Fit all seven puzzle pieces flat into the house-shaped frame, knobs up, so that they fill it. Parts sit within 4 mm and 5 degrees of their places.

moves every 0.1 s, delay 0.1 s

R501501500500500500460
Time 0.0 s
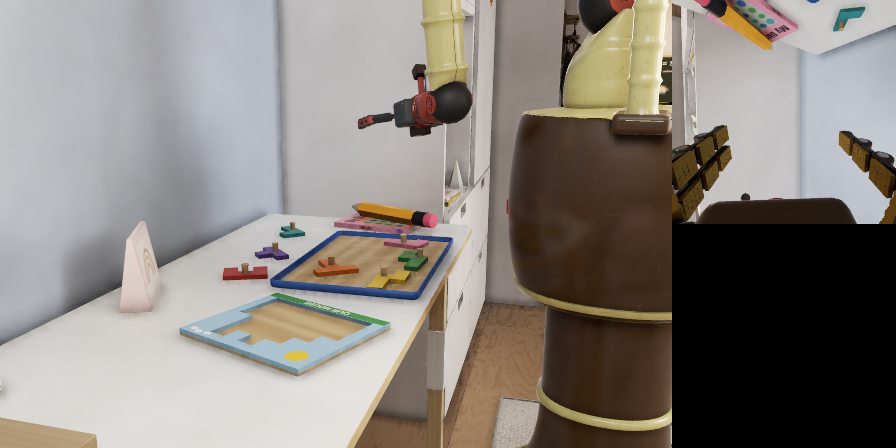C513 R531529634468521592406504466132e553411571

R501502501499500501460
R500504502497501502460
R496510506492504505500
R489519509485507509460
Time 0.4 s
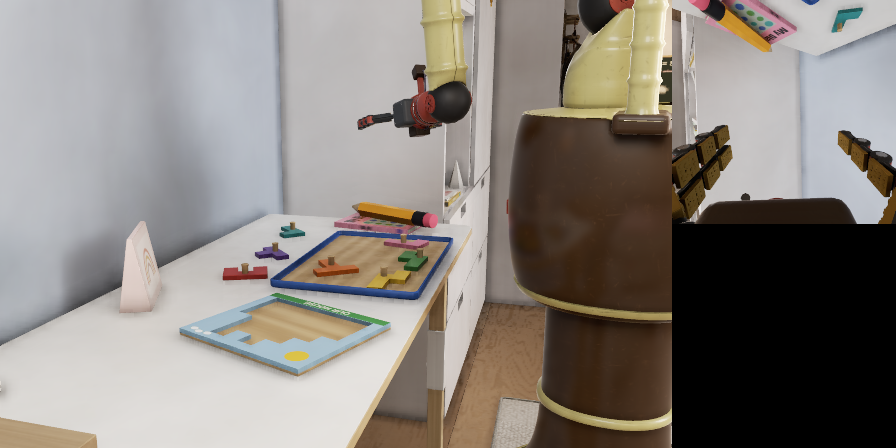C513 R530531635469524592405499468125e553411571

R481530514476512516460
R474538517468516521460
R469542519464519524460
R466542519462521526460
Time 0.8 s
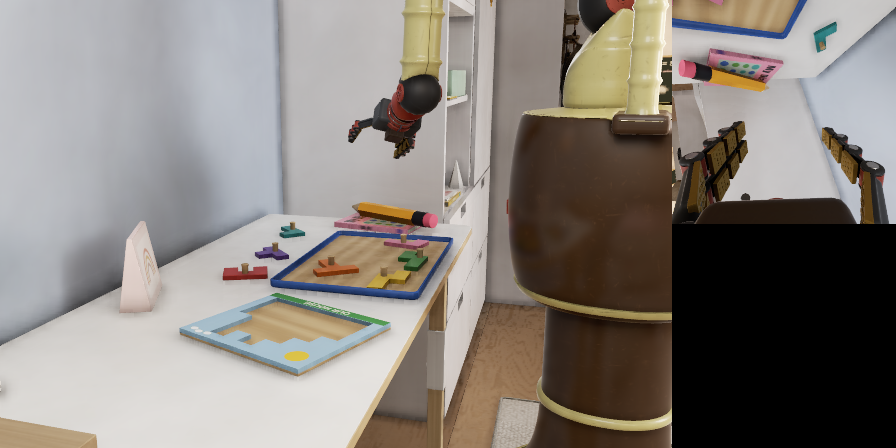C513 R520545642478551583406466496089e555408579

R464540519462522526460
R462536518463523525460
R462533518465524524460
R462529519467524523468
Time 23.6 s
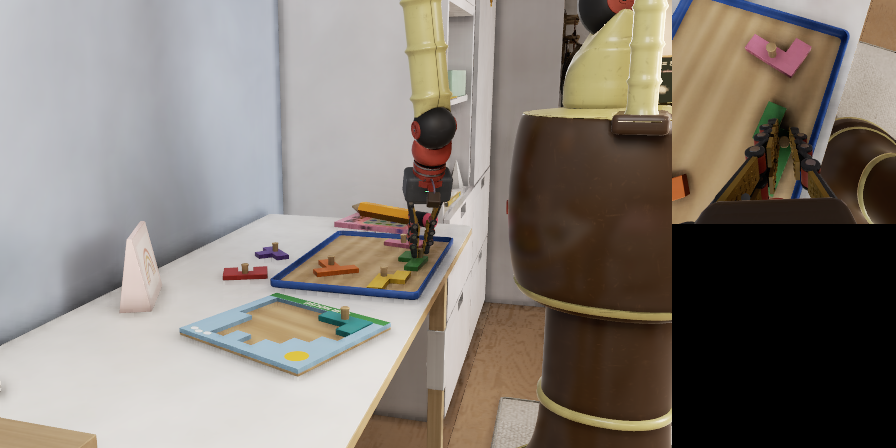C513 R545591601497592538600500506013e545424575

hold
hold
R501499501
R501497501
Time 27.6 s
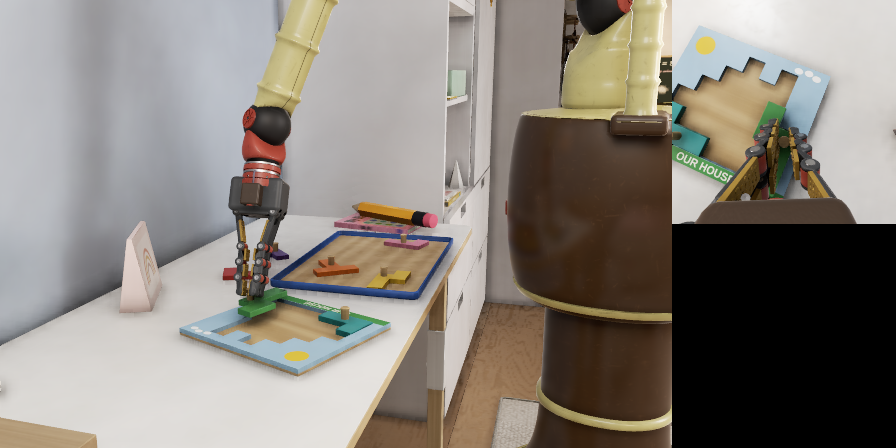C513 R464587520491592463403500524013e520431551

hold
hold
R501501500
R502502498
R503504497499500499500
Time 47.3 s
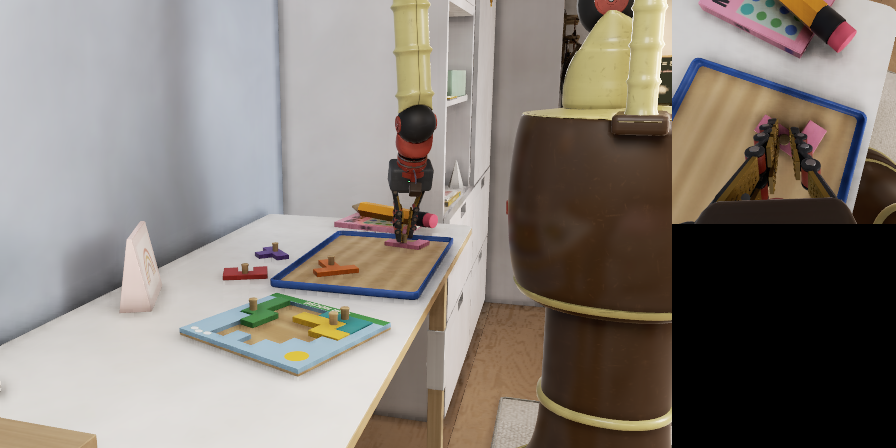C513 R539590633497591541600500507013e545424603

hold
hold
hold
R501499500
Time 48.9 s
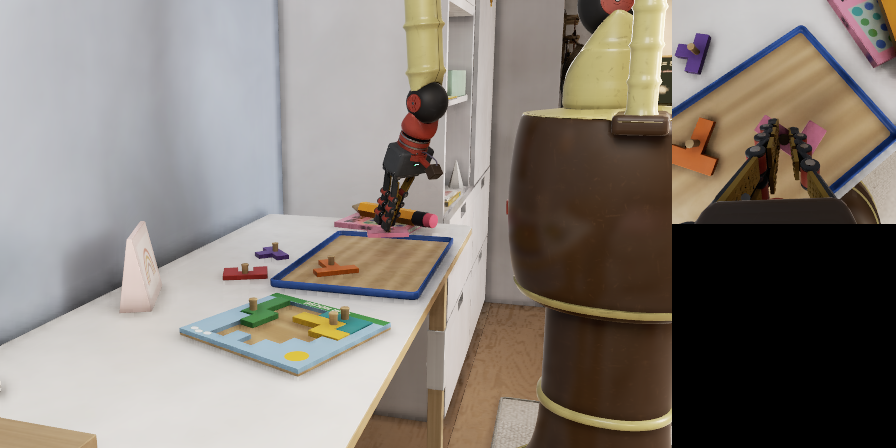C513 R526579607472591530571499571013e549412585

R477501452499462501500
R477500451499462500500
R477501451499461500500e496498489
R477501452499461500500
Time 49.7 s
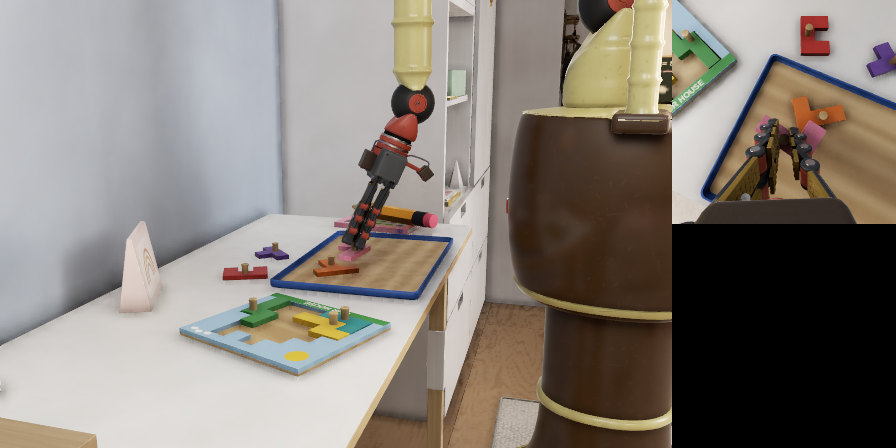C513 R507579567461592489472499596013e545412573

R478501452499462500500
R478501452499462500500
R478501453499461500500
R478500453499461501500
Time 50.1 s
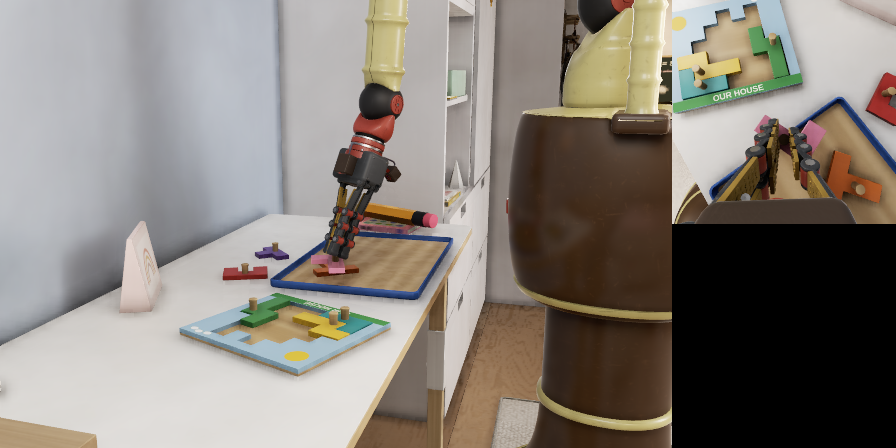C513 R497579547473592471427500569013e537413567

R479500452499462501500
R480501454499463500500
R481501457499466500500
R485503467499472500500
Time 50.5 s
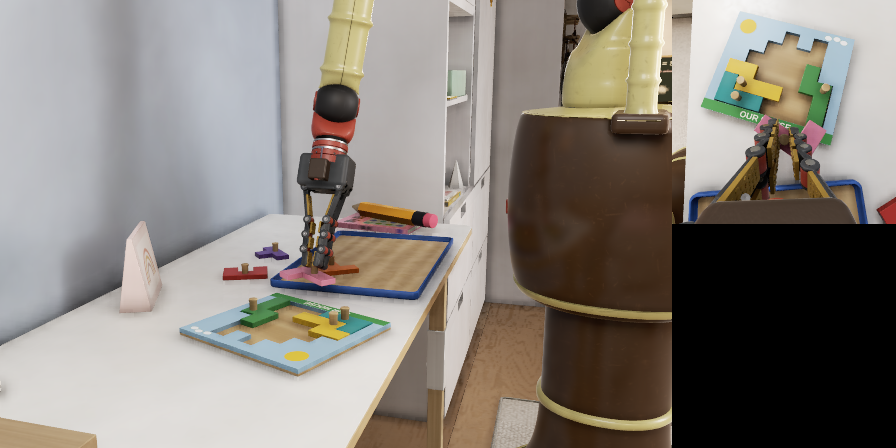C513 R489579529491592461403501524013e529417558

R490507478500481500500
R496513489500490501500
R499518496
R501518500
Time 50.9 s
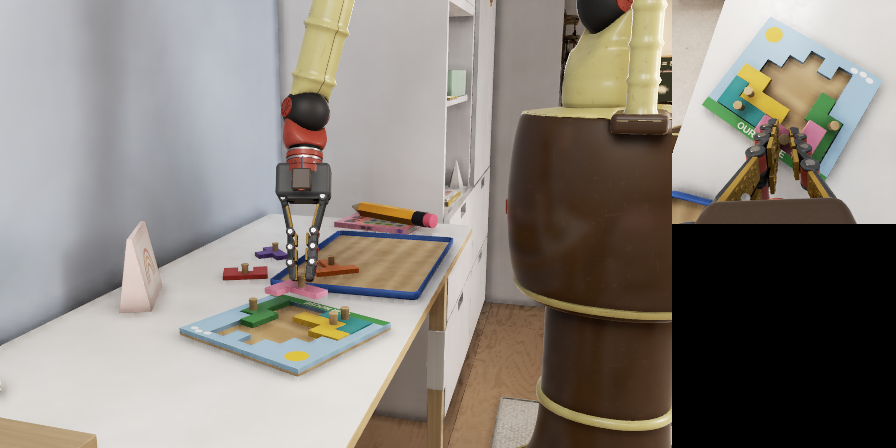C513 R486583522498592460400501506013e525423554

R501513501
R500506501
R502503500500500500500
hold
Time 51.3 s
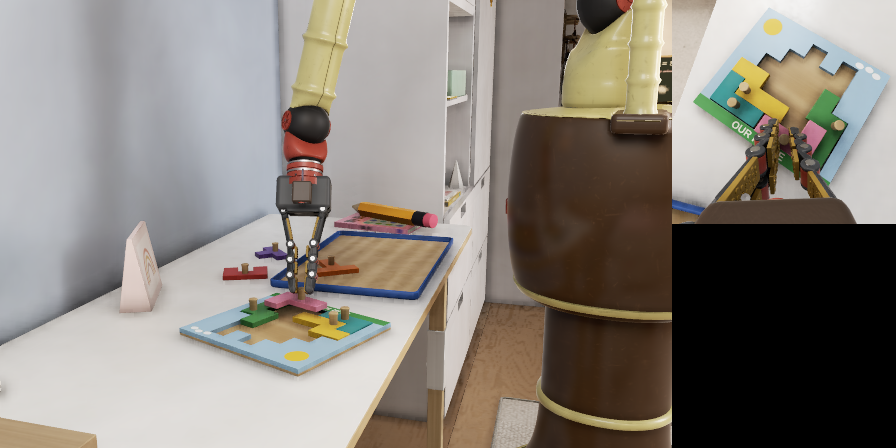C513 R486587523498591460400500506013e524426554

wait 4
R501500501
hold
R502500501
hold
hold
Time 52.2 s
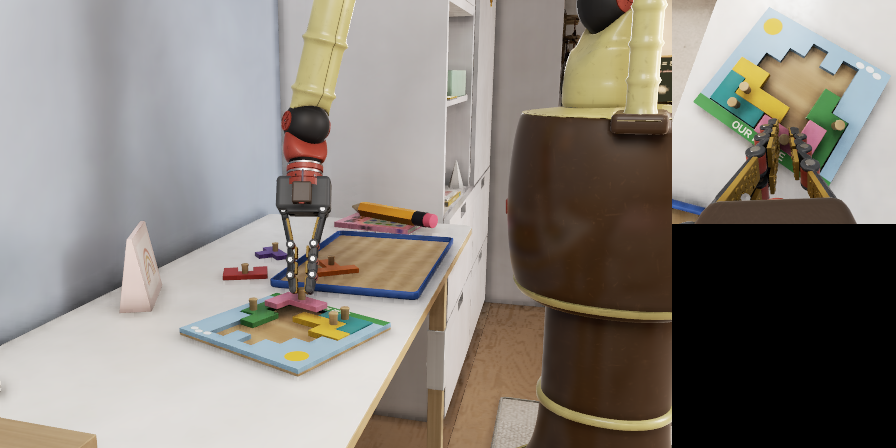C513 R486587523498591460400500506013e524426554

R501500500
hold
R502501499
R503501498499500500500
R504502497
R503502498
R502503499
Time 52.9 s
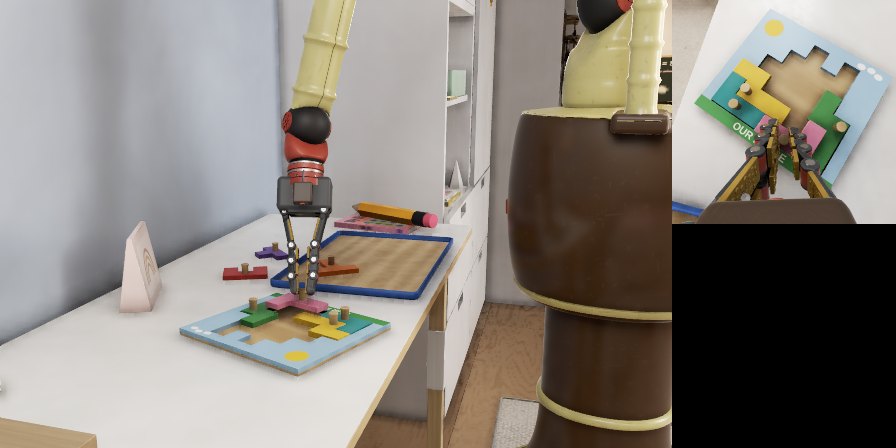C513 R486587522498591459400501506013e523426553

R501503500
R502504500
R501504501
R501504501
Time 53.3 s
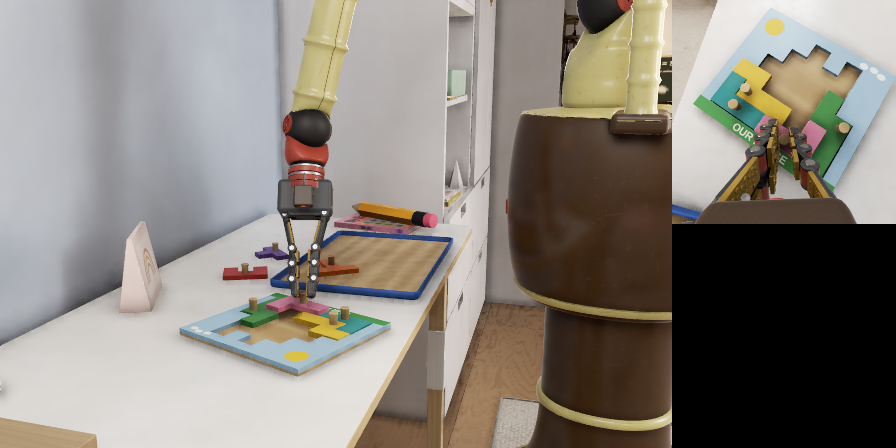C513 R486589522498591459400501506013e523427553

R501504501
R501504500
hold
hold
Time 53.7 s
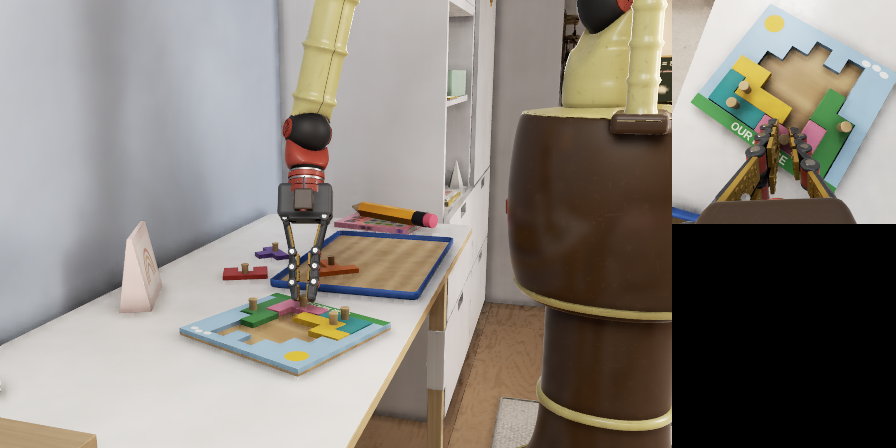C513 R486590522498591459400501506013e522429553

hold
R502501501500500500517
hold
hold
hold
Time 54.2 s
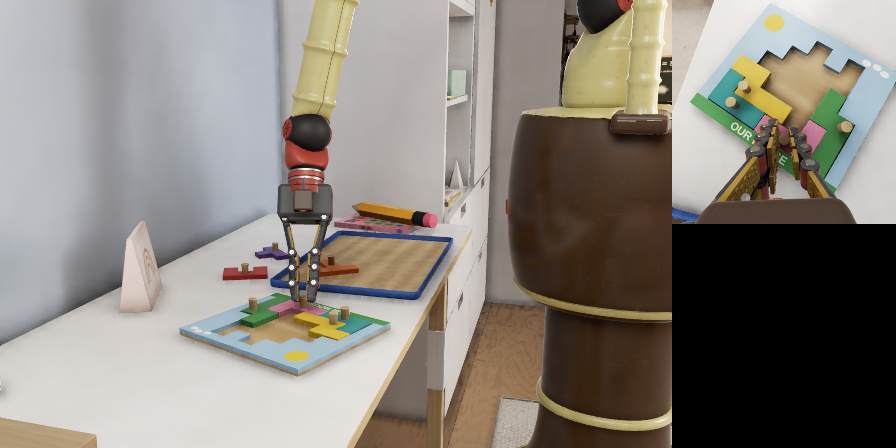C513 R486590522498591459400501506016e522429554

R501500500
hold
hold
hold
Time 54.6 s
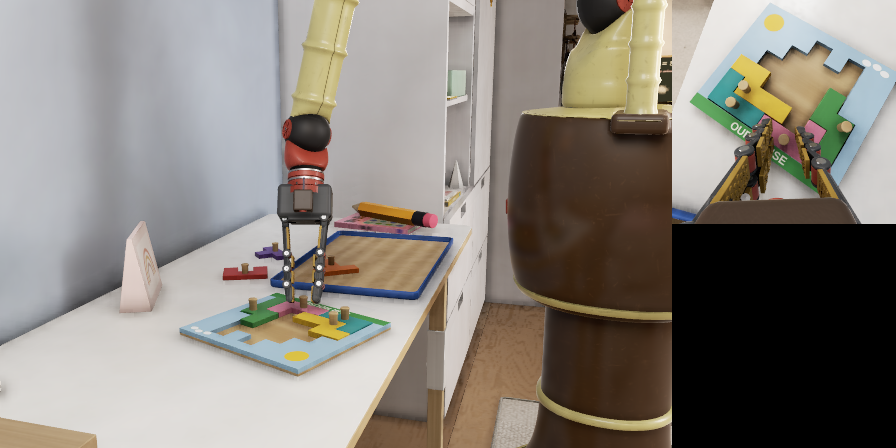C513 R486590522498591459400501506030e522429553

R502497500
R502493501
R501483501
R502476504
R503474513500501500500
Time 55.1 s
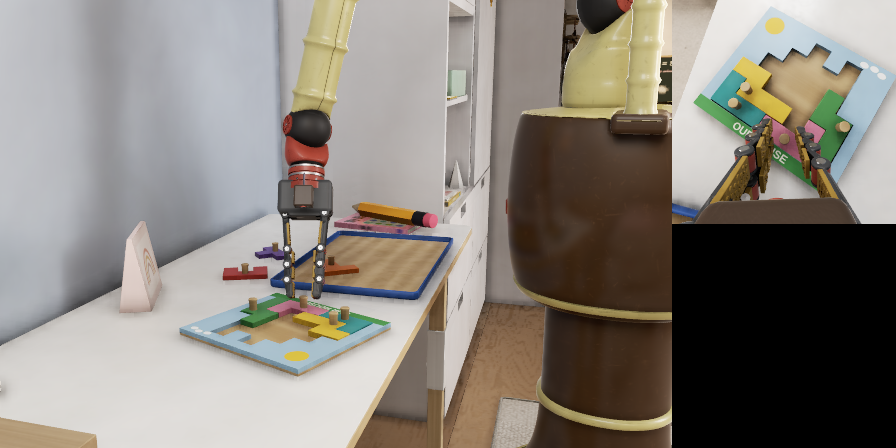C513 R486586522498591459400501506030e525423554

R507479526500502500500
R509487544499505500500
R511495557499506500500
R513501565499506500500
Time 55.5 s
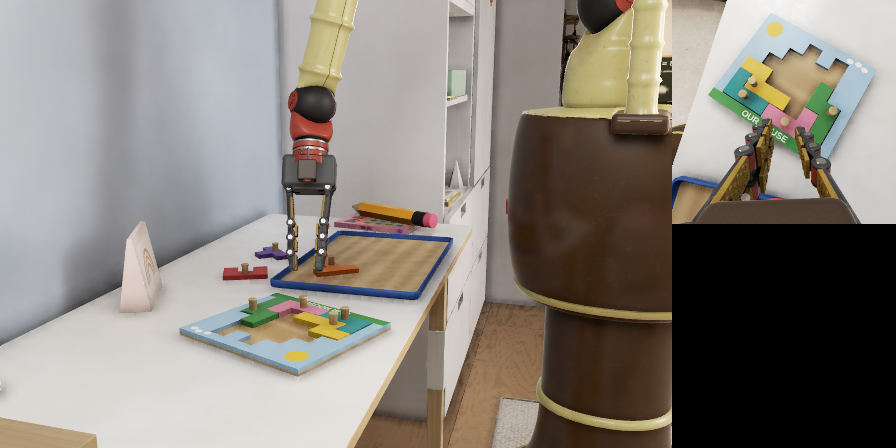C513 R489578535496591459401500511030e528417566

R513501567500506500500
R514501568500507500500
R513501567501507500500
R513503566501507500500
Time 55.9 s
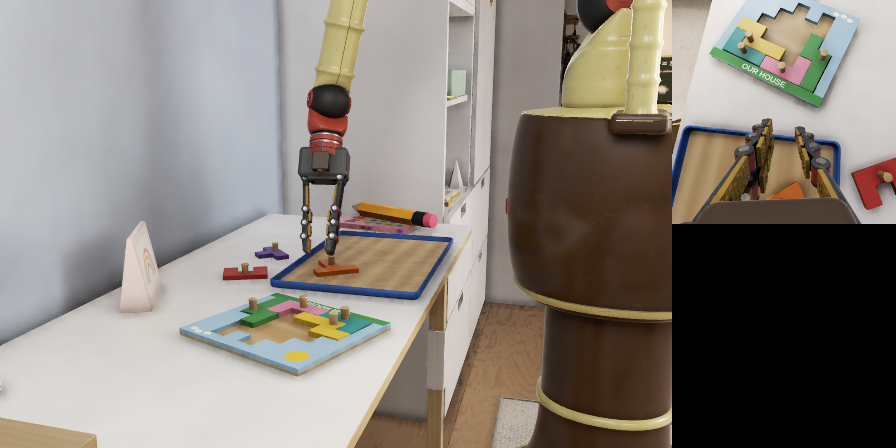C513 R493578562492590458402500520030e532416586

R512505562500506500500
R510510549500505500500
R506514534501504500500
R504514517501502500500
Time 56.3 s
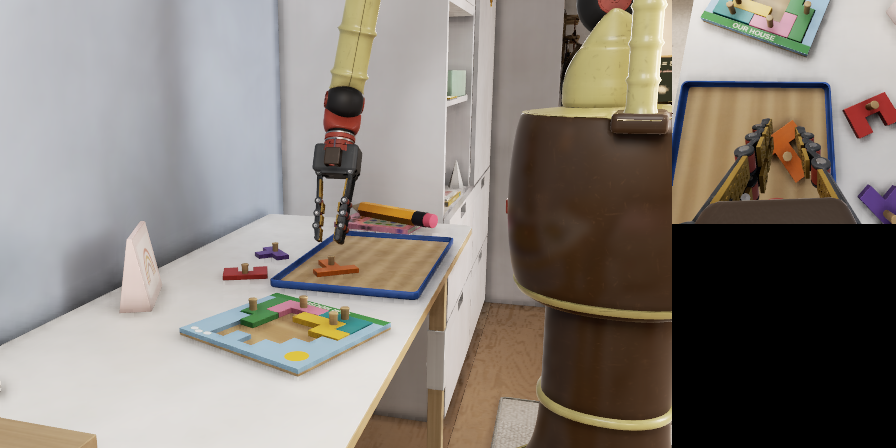C513 R497580584488590458404500528030e535420601

R502510506
hold
R501502500
hold
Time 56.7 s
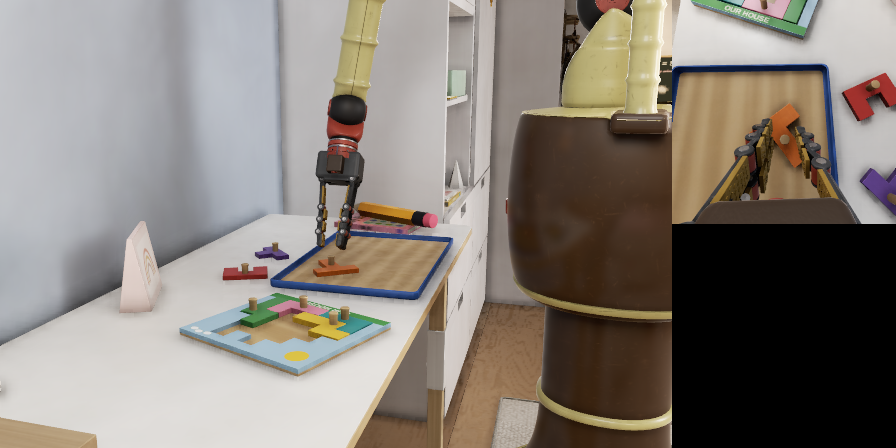C513 R498583587488590459404500529030e535422603

hold
R501504500
R501508499
R501513499
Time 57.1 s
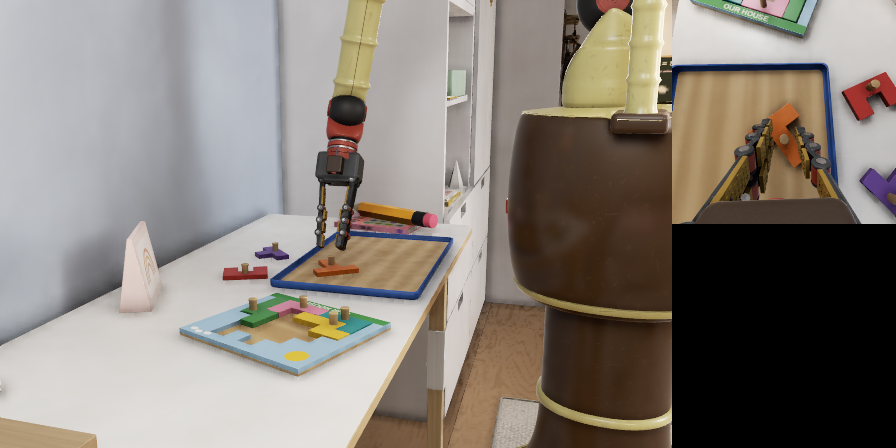C513 R498585587488590459404500529030e534423603

R501514499
R501513500
R501510500
R502506500
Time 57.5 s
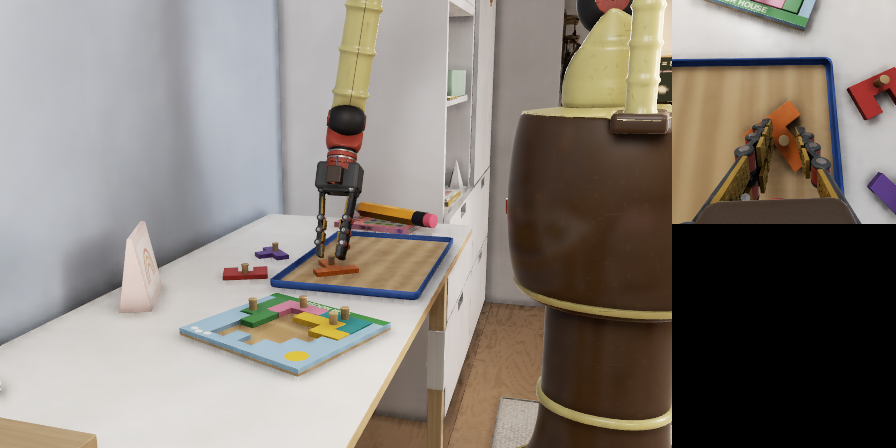C513 R497590587488590459404500529030e532427604

hold
hold
R501500500501501500477
hold
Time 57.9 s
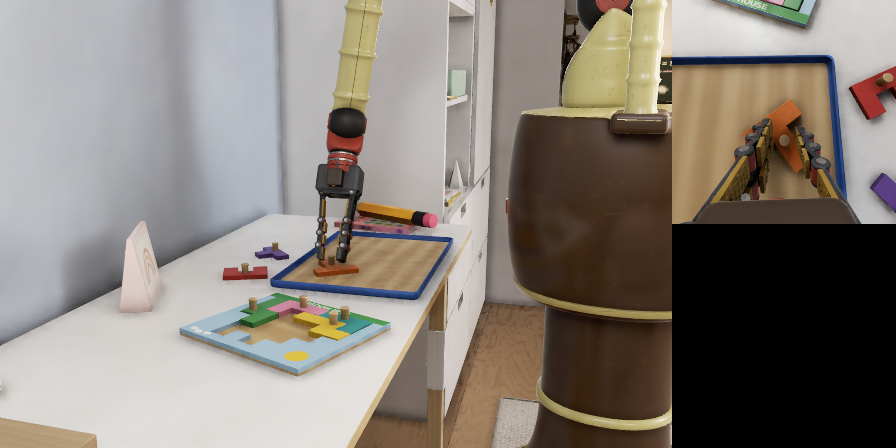C513 R498590587488591459404500529030e532427603

R501501500500500500500
hold
hold
hold
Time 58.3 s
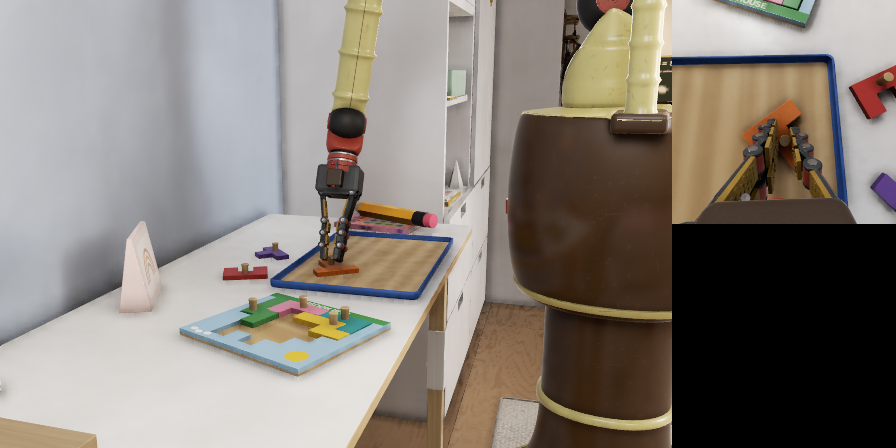C513 R497590587488591459404500529014e532428603

hold
hold
hold
hold
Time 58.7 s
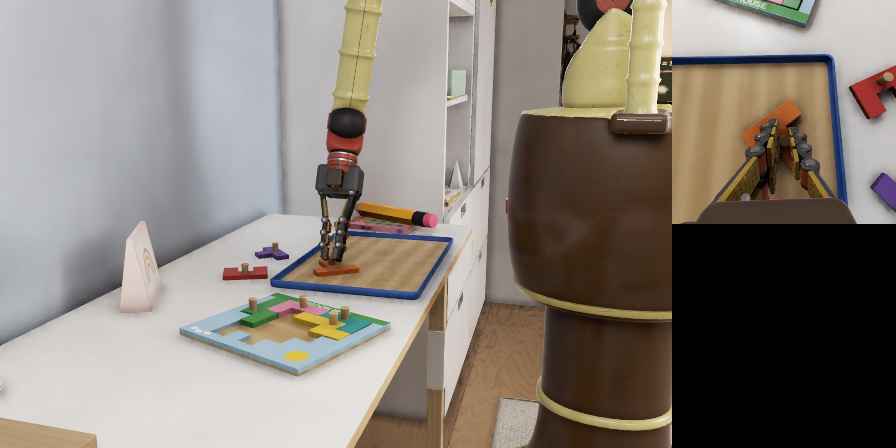C513 R497590587488591459404500529013e532428603

hold
R501497500
R501493500
R501485500
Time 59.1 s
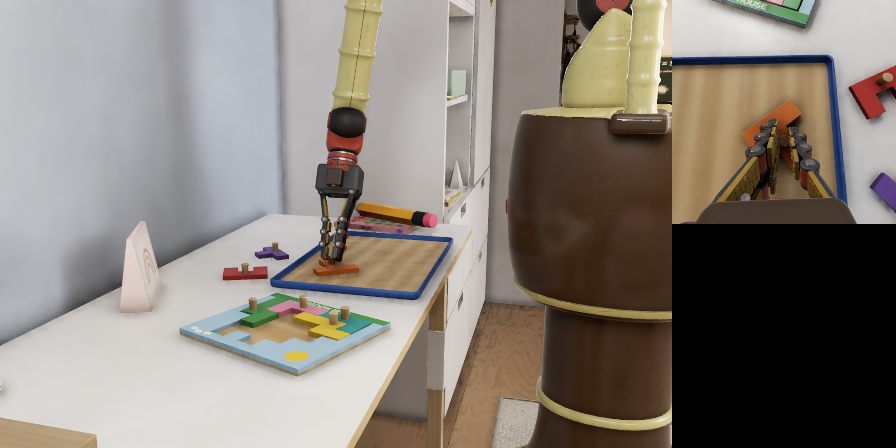C513 R497589587488591459404500529012e533426603

R502479499500501500500
R501476496500504500500
R499479490500509500500
R496487479499517501500
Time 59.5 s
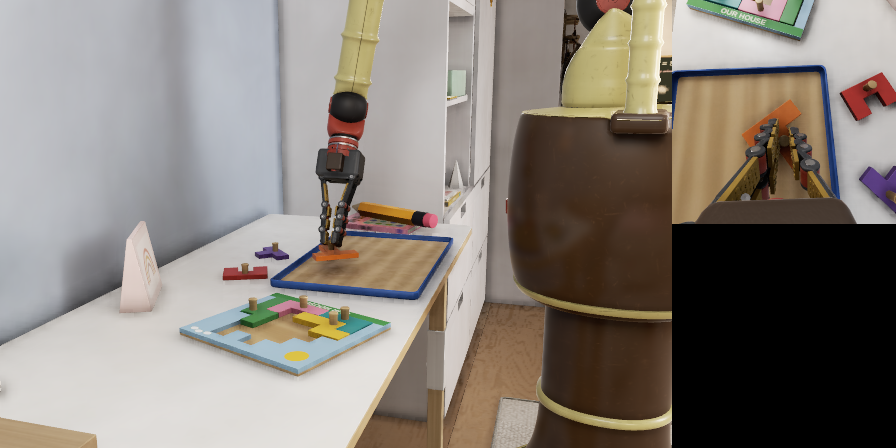C513 R497580585485591461406500535012e536418600

R495495470499525501500
R494499466499530500500
R495500465500532500500
R494500465500532500500
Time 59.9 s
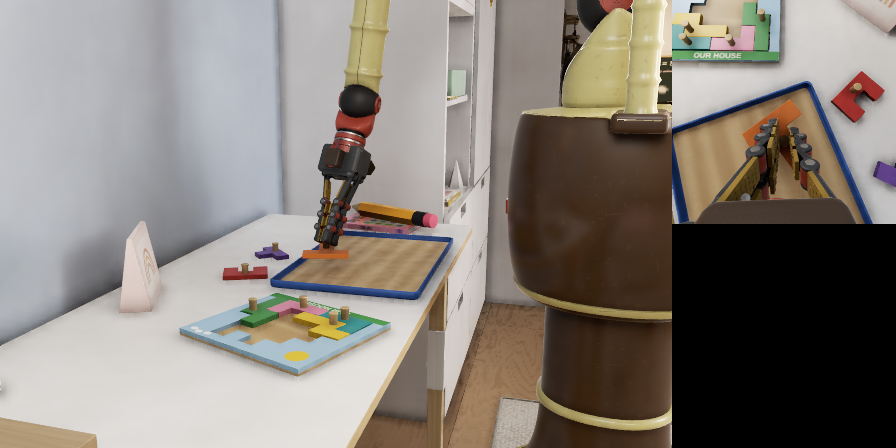C513 R494579572471591469427500568012e537415587

R495501465499532501500
R495500466499531501500
R495500467500530501500
R495500467500530500500
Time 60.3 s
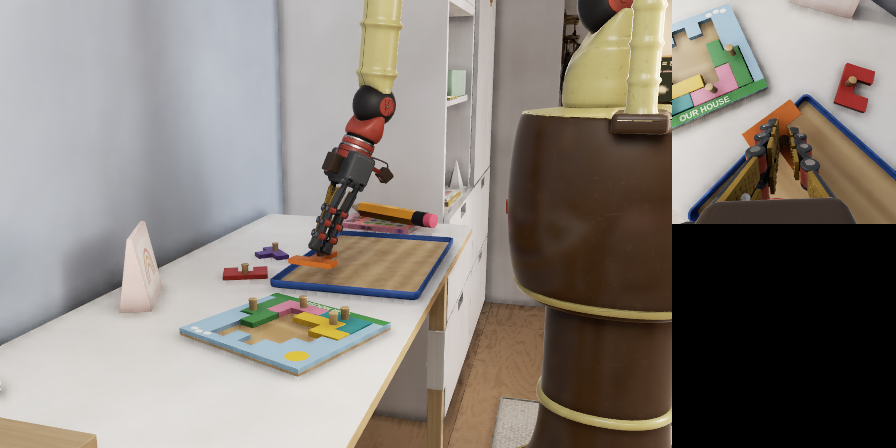C513 R491579559460590484462499593012e540414568

R495501468499529500500
R496500469499528500500
R495500470499527500500
R495499470499528500500
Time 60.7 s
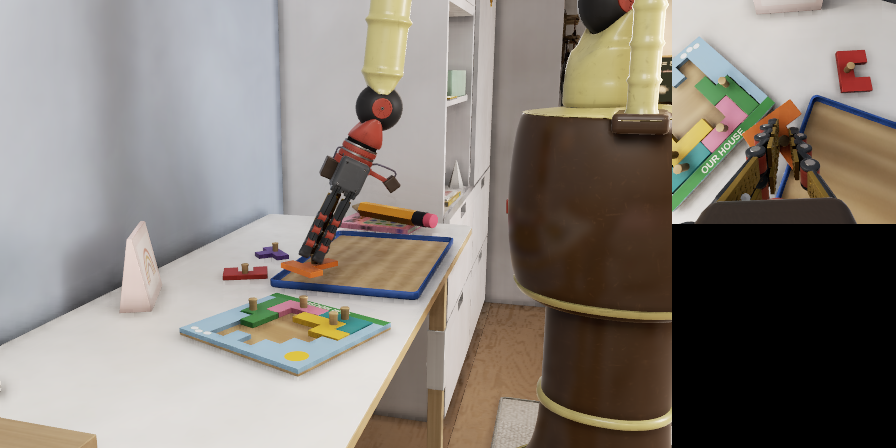C513 R489579546458591501501500600012e542415549

R496500470500528500500
R496500470500528500500
R496501471500527500500
R496501471499527500500
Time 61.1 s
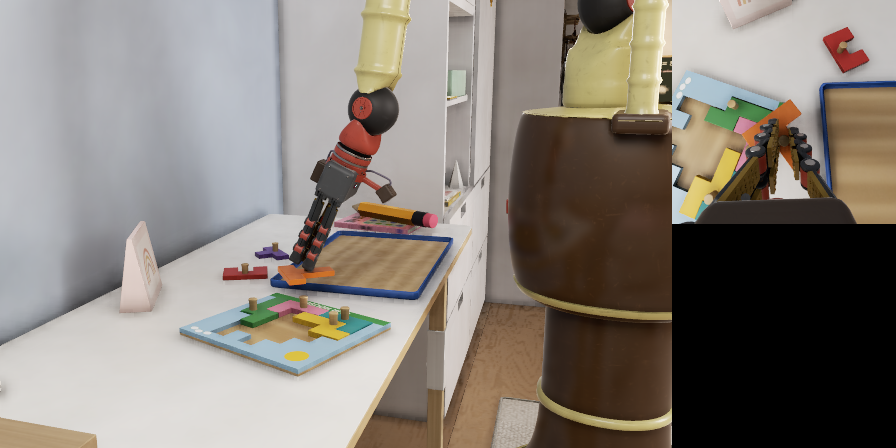C513 R487579534461591517539499592012e540416532

R497501471499527501500
R497500471500528501500
R497500470500529500500
R496500467499531500500
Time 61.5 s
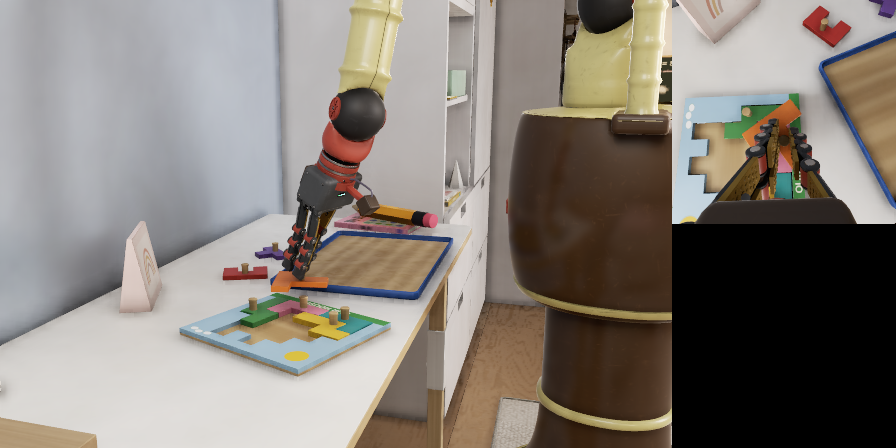C513 R485579522470590531571500571012e538418517

R496501466499532500500
R497501467499531500500
R498503472499526500500
R499507481499518500500
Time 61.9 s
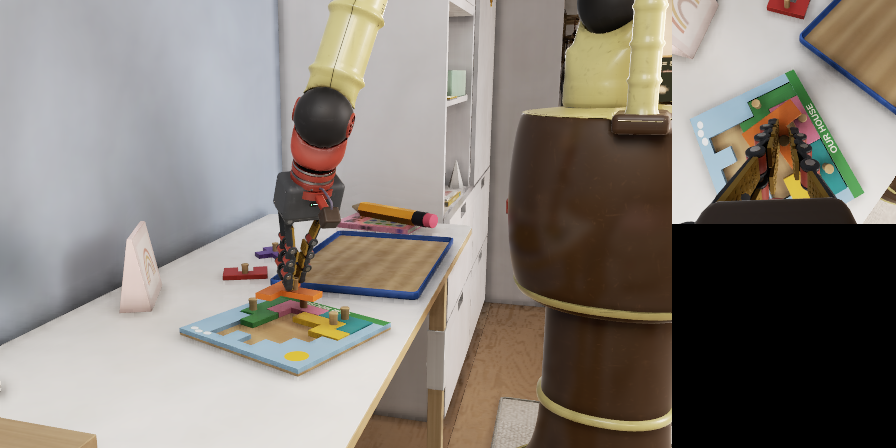C513 R483579508485590540593500536012e538426508

R500512491499510500500
R501517497
R501518500
R501514501
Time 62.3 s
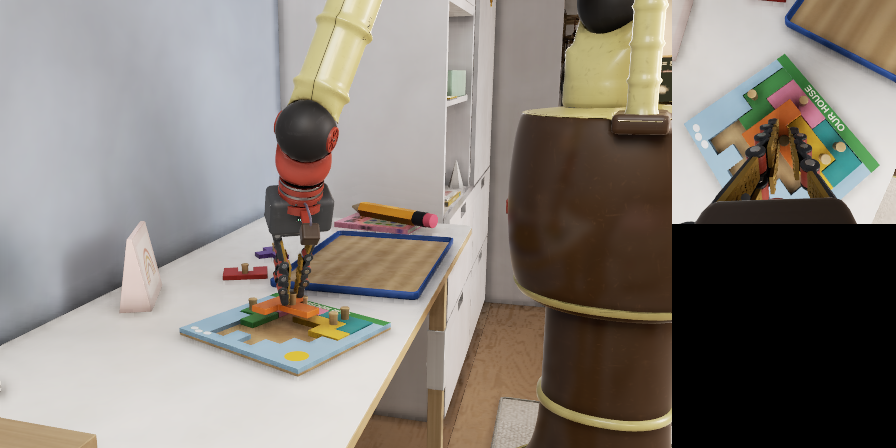C513 R483585506489591541596499527012e536432506

R501507500
R501503500
hold
hold
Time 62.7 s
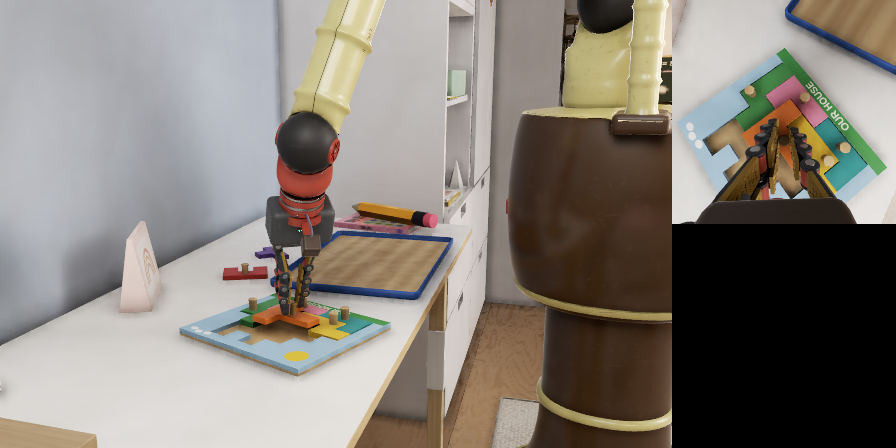C513 R483587506489591541596500527012e535434506

hold
R501500501
R501501502
R501502503500501499500
R501503503
R500503501
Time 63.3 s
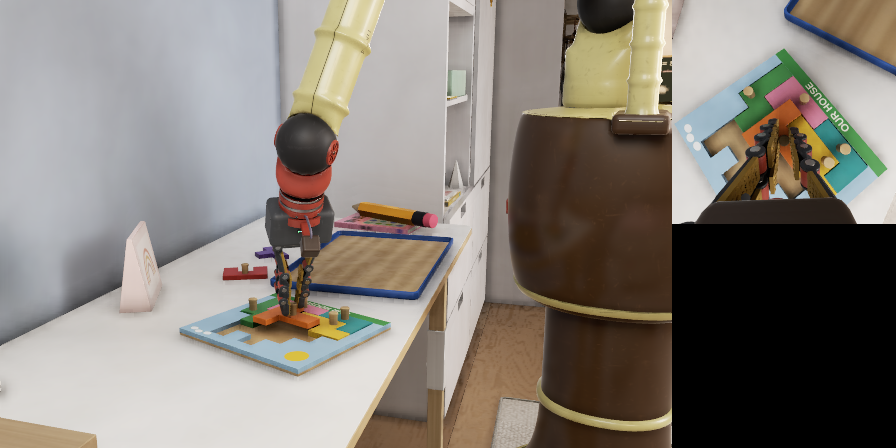C513 R482588506490591541596499527012e535435506

R501503501
R502504500
R502505501
R502505501
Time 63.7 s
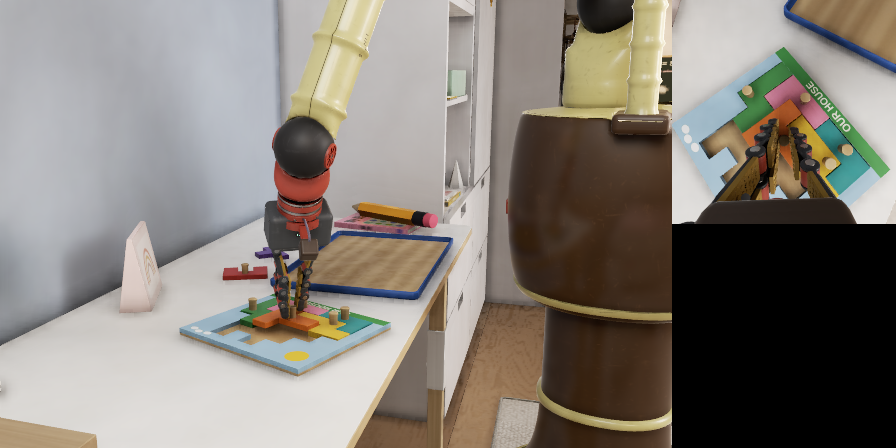C513 R483589506490591541596499527012e534436506

R501503501
R501502501
R501501501
hold
hold
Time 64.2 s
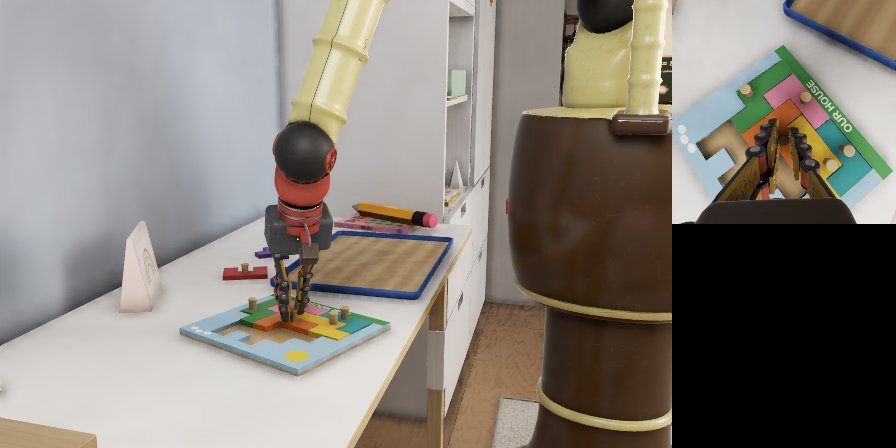C513 R483590507490591541596499527012e534437506

R501501501500500500518
hold
hold
hold
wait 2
